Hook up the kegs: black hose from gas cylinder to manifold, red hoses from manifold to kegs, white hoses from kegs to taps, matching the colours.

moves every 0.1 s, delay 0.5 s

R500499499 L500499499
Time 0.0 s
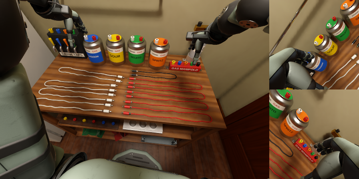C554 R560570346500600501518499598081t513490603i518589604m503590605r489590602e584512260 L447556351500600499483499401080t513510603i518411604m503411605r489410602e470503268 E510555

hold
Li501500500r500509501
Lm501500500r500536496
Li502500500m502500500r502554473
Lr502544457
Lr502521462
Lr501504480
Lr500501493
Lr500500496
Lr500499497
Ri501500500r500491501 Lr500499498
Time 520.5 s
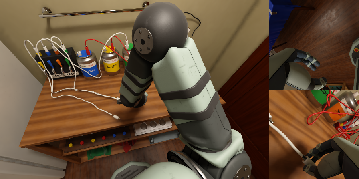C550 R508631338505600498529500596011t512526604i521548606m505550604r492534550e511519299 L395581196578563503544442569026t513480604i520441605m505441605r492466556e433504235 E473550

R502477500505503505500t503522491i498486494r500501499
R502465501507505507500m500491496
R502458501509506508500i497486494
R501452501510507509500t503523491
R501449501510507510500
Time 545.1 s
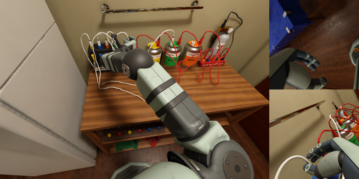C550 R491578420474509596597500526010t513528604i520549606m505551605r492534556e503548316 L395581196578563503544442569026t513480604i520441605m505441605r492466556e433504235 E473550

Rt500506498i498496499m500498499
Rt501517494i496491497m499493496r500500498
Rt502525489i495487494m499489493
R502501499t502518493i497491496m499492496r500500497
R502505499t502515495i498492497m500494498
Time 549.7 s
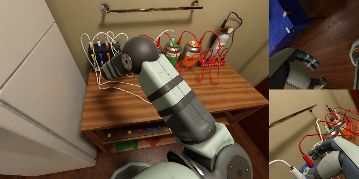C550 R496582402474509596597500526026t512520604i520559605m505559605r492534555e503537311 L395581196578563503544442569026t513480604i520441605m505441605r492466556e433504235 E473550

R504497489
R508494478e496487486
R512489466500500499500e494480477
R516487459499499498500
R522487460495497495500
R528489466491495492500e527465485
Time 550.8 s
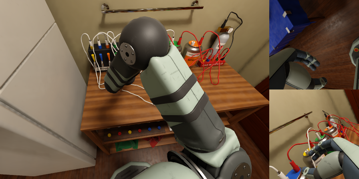C550 R504577381472515595596497529026t512520604i520559605m505559605r492534555e505525300 L395581196578563503544442569026t513480604i520441605m505441605r492466556e433504235 E473550

R528495491487493488500
R528497491487492488500
R526498492487492488500e561495490
R522498493488493489500e573511506
R519498494490494491500e578527520
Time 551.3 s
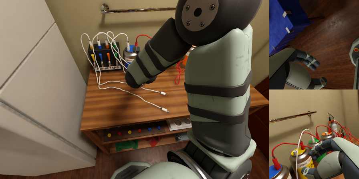C550 R518575373465542584589486544026t512520604i520559605m505558605r492534555e526509294 L395581196578563503544442569026t513480604i520441605m505441605r492466556e433504235 E473550

R520499495490494491500e571537523
R521504494489494490500e557539519
R520509493488493489500e544537514
R516516494488492488500e529529510
R513521496488492488500e515517506
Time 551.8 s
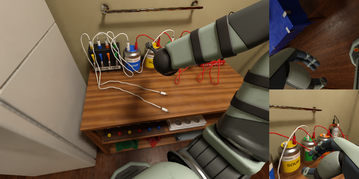C550 R531575369467566567579480558026t512520604i520559605m505558605r492534555e558506290 L395581196578563503544442569026t513480604i520441605m505441605r492466556e433504236 E473550

R510527497487493488500e503505503
R507531498487493488500e494497502
R505535498487492488500e487492504
R504537499487492488500e484495510
R503539499487493489500
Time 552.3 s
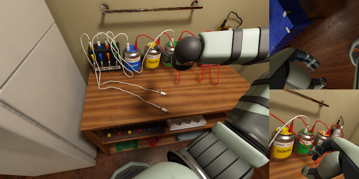C550 R540580366474584548567480572026t512520604i520559605m505558605r492534555e586524298 L395581196578563503544442569026t513480604i520441605m505441605r492466556e432504235 E473550

R502541500487493489500
R502541500487492488500
R502540500488492488500
R501537499489493490500
R500531499491494492500
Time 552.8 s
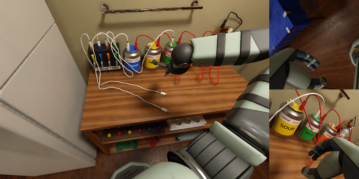C550 R544597365487596526553484583026t512520604i520559605m505558605r492534555e583524301 L395581196578563503544442569026t513480604i520441605m505441605r492466556e433504235 E473550

R501524499492496493500
R501517500495497495500
R500508499497498498500
R500503499
R500499499500500500500
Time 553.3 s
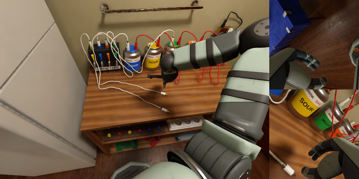C550 R545620364507600502539496592026t512520604i520559605m505558605r492534555e573528312 L395581196578563503544442569026t513480604i520441605m505441605r492466556e433504235 E473550

hold
R501501499
R502507499501501502500
R503514500502502504500e507512505
R503522500502503505500e508517508
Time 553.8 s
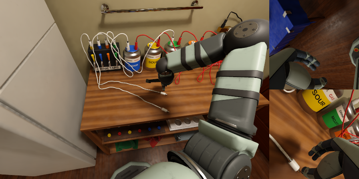C550 R546626364513599495535500594026t512520604i520559605m505558605r492534555e568531317 L395581196578563503544442569026t513480604i520441605m505441605r492466556e433504235 E473550

R503526500502503506500
R502525500
R501519499501501502500
R501513499
R500508499
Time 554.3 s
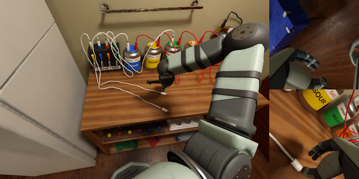C550 R546630364510599496536500593026t512520604i520559605m505559605r492534555e569533318 L395581196578563503544442569026t513480604i520441605m505441605r492466556e433504235 E473550

hold
R500503498
Ri501500500
hold
hold
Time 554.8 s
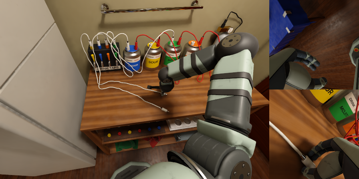C550 R547641364505600498539500592026t512520604i520558605m505558605r492534555e570540322 L395581196578563503544442569026t513480604i520441605m505441605r492466556e433504235 E473550

hold
R499503499t500501500i500499500m500499500
Rt500504500i500496500m500496500
hold
Rt501505500m500496500
Rt501505500i500496500m500496500
Ri500496500m500496500
Rt501505500i500496500m500496500
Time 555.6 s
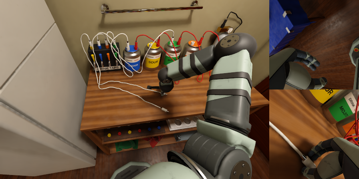C550 R547641365505600499539499592026t512520604i520558605m505558605r492534555e570540323 L395581196578563503544442569026t513480604i520441605m505441605r492466556e433504236 E473550

Rt501505500i500495500m500495500
Rt501500500i500495500m501500500
Ri500494500
Ri500494500
R500504497i500493500
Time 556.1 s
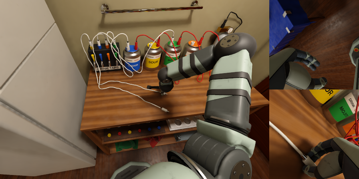C550 R546641365505600499539499592017t512524605i520555605m505552605r492534555e570540323 L395581196578563503544442569026t513480604i520441605m505441605r492466556e433504235 E473550

Ri500492499
Rt500501500i500491499
Rt500510497i499493497m499496498r500500499
Rt501518495i498491496m499493497r500500497
R500504497t502523492i497489495m499491496
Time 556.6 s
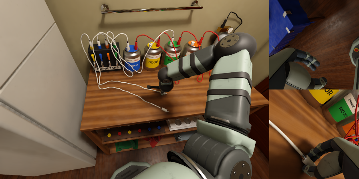C550 R547641365505600499539499592015t513524605i520551606m506552605r492534555e570540322 L395581196578563503544442569026t513480604i520441605m505441605r492466556e433504235 E473550

R500500497t503521493i497488495
R500494496i497487495r500500498
R501486497r500500498
R501478499r500500498
R500477499
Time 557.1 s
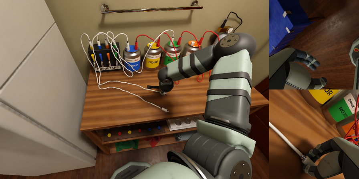C550 R546641365505600499539499592012t512525604i521549606m505551605r492534554e570540323 L395581196578563503544442569026t513480604i520441605m505441605r492466556e433504235 E473550

R500479499r500500498
R500488499
hold
Rr500501498
hold
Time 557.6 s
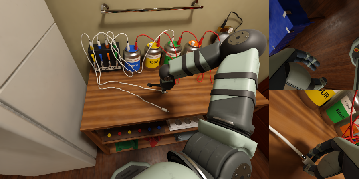C550 R546634364504600498539500592011t512526605i522548606m505550605r492534551e571537320 L395581196578563503544442569026t513480604i520441605m505441605r492466556e433504235 E473550

hold
hold
Rt504521493r499501499
R499499499
hold
hold
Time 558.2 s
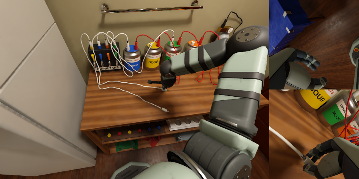C550 R546631364504600498539500592011t512526605i522548606m505550605r492535548e572534317 L395581196578563503544442569026t513480604i520441605m505441605r492466556e433504235 E473550

R500498500501500500500
R501491500503502502500t504523491i496486494m500490496
R501481499506504504500t504524490
R501470499509505507500i495485494m499490496e517493485
R501463499511507509500e521491481
R501458500513508510500e519490479
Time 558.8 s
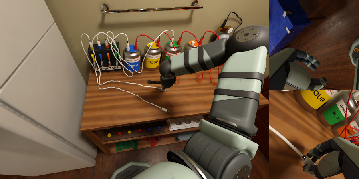C550 R546630364505600498539500592011t513526605i522548606m505550605r491536547e572534317 L395581196578563503544442569026t513480604i520441605m505441605r492466556e433504235 E473550

R501456500514509510500e515489479
R500456500514509510500e514489480
R500457500513508510500e511489480
R500457500514508511500e508489481
R500458500514509511500e510498488
